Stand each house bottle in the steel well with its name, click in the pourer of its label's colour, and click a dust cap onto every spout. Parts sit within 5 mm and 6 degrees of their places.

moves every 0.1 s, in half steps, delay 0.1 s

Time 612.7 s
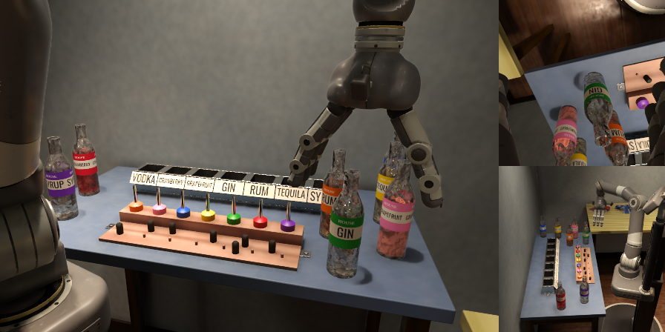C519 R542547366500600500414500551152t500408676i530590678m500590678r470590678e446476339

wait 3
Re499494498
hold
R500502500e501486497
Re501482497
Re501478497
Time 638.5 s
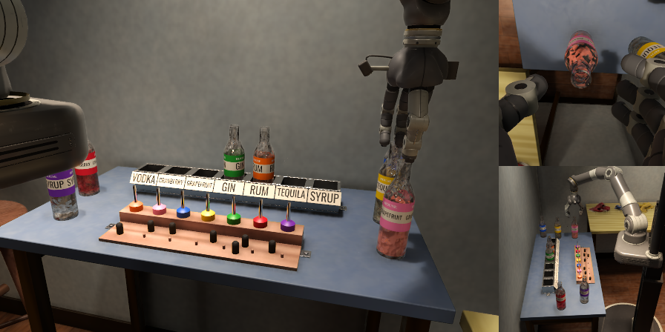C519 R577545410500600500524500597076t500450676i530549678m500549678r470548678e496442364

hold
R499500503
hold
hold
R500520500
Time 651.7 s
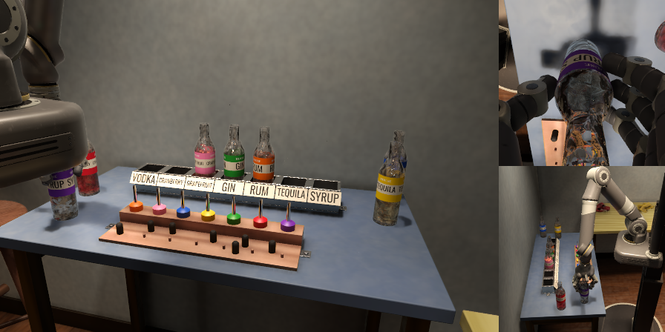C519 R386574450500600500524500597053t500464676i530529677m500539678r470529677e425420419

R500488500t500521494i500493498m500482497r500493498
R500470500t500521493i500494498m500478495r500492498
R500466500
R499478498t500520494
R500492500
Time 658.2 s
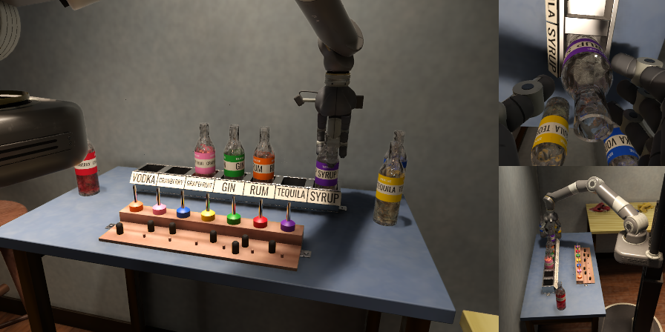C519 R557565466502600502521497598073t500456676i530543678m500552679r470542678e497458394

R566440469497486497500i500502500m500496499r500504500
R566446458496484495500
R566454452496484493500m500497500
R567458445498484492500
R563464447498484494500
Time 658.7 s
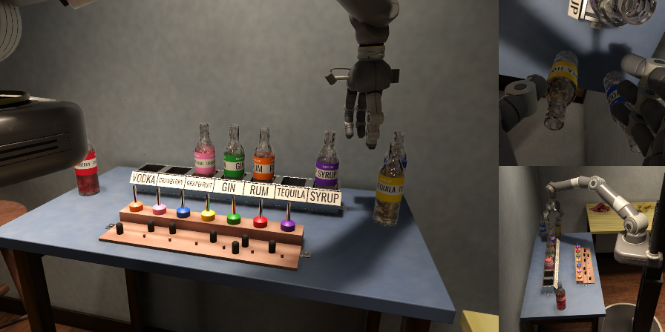C519 R575550455507600501507499600076t500450676i530548678m500549678r470548678e498458392

R549474455499488496500
R530484469499492496500
R514490485
R505494496
hold
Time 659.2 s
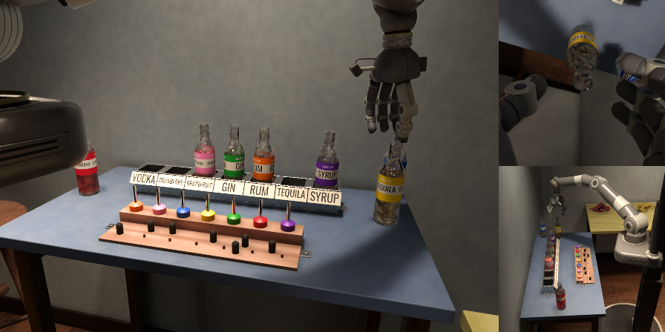C519 R585544446510599501498499600076t500450676i530548678m500549678r470548678e500458388

hold
hold
hold
R502522499
R504548499e514528498
R508576499
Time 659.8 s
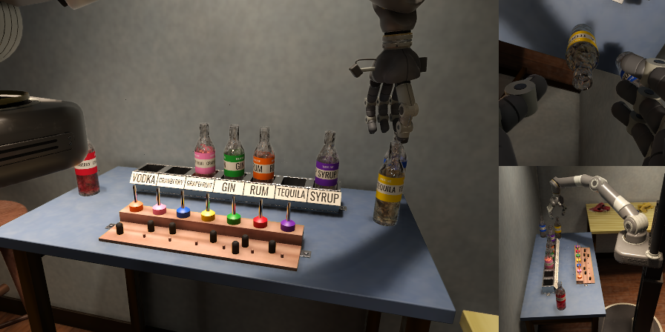C519 R585546446510599501498500600076t500450676i530548678m500549678r470548678e500459388

R511592501
R507592502
R507580502
R506558500
R504538499
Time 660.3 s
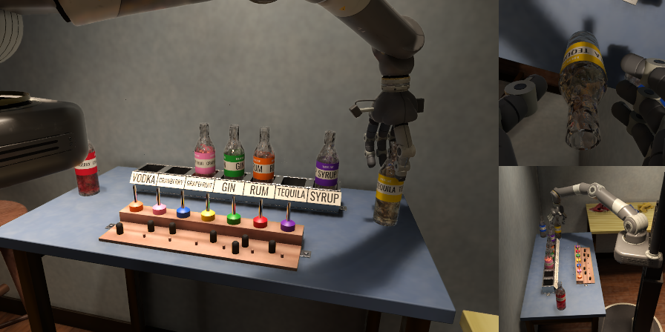C519 R587569446510600500499500600076t500450676i530548678m500549678r470548678e504473390

R502516499
hold
hold
Rt500504500i500496500m500496500r500496500
Rt500512500i500488500m500488500r500488500
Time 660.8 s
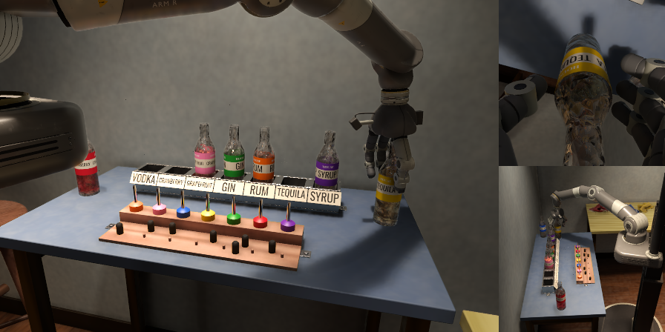C519 R588574446510599500498500600076t500450676i530548678m500549678r470548678e504476390

Ri500488500m500488500r500488500
Rt500512500i500488500m500488500r500488500
Rt500512500i500488500m500488500r500488500
Rt500512500i500488500m500501500r500488500
Rt500501500i500498500m500498499r500498500
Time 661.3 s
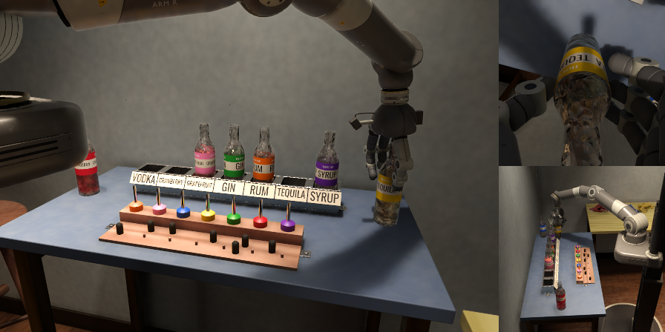C519 R588574446510599501498500600052t500462676i530534678m500538679r470533678e504476390

Rt500507498i500500499m500493498r500500499
Rt500514495i500498498m500486497r500497498
Rt500521493i500493498m500484497r500493497
R500496500
R500480500t500520494i500494499m500481496r500492498
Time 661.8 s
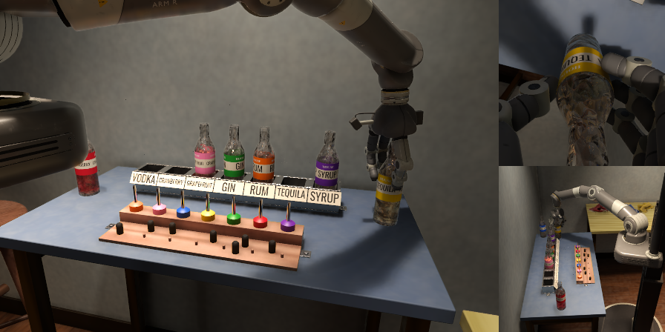C519 R588574446510599500499500600050t500466675i530527676m500539678r470528677e504476390

R500464500m500479496
R500468500r500492498
R499484498
R500494500
hold
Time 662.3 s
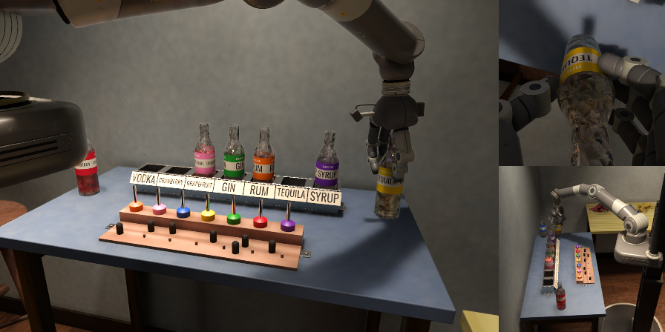C519 R588569446510599500498500600050t500467675i530524676m500540679r470527677e504473390

R496494499
R484482497
R468466493500502500500
R444452488500506500500e486420462
R422444487500508500500
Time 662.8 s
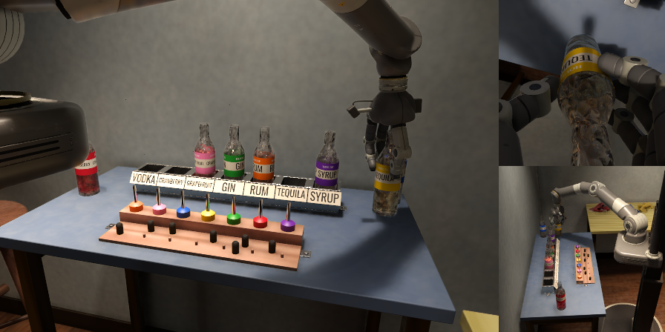C519 R585566445510599500499500600050t500467675i530524676m500540679r470527677e503467387

R411442484501508502500
R405446486501508502500
R399456492501510502500
R397464499501510502500
R397474520501510502500
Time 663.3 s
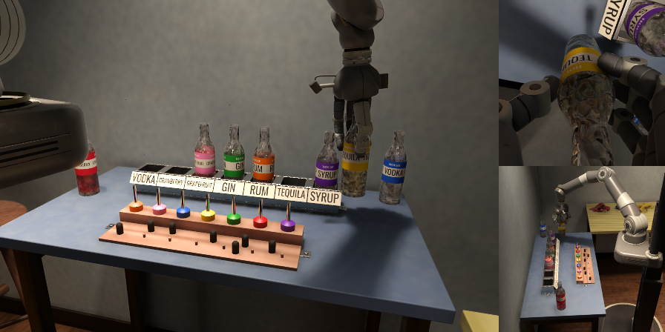C519 R560552442511599500507499600050t500467675i530524676m500540679r470527677e492440377

R401482538501512502500e465460509
R412490561501512504500e476480524
R429494575501510504500
R453508589501510502500
R473522594503510501500
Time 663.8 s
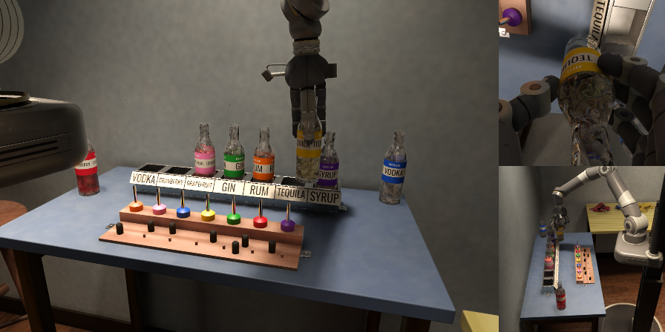C519 R536549454510600500518498598050t500467675i530524676m500540679r470527677e483430382

R492526580
R500520554502504499500
R502508527
R501498508
hold
